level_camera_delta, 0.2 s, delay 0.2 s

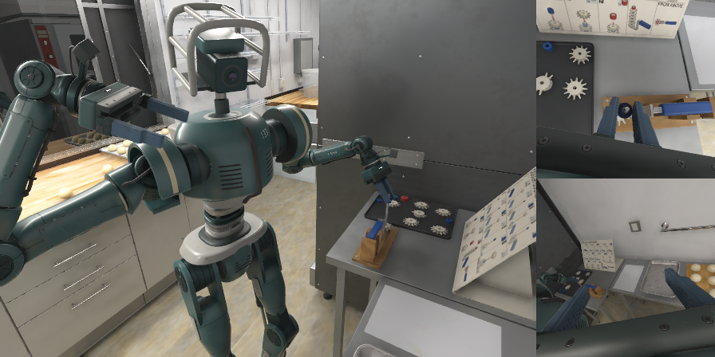R -171 124 510, 93 37 -5, -9 8 -99, 110. L 400 528 968, 39 81 -44, -75 0 -66, 20. Base. Camera 677, -2 41 91, 100 5 0

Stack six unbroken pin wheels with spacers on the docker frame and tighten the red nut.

R500500500 L501574500500500500480 B500500500
